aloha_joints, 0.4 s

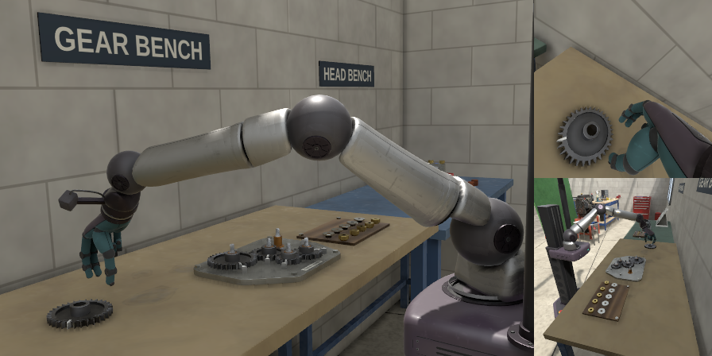R joints -52 57 -42 55 12 47 39, 684 336 921, 0 0 -100, 99 -17 0, 56, tips 15 12 124, 24 82 125, 6 82 125, -10 40 66, -21 39 60. Torso joints 597. Base. Camera -191 924 1241, 61 -78 -14, -79 -61 -3
[-0.905, 1.001, -0.728, 0.958, 0.212, 0.816, 0.682, 0.58, 0.015, 0.012, 0.124, 0.024, 0.082, 0.125, 0.006, 0.082, 0.125, -0.010, 0.040, 0.066, -0.021, 0.039, 0.060, 0.597, 0.000, 0.000, 0.000]

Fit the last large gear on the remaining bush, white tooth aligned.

[-0.898, 1.152, -0.753, 0.722, 0.209, 0.956, 0.850, 0.58, 0.015, 0.012, 0.124, 0.024, 0.082, 0.125, 0.006, 0.082, 0.125, -0.010, 0.040, 0.066, -0.021, 0.039, 0.060, 0.597, 0.000, 0.000, 0.000]
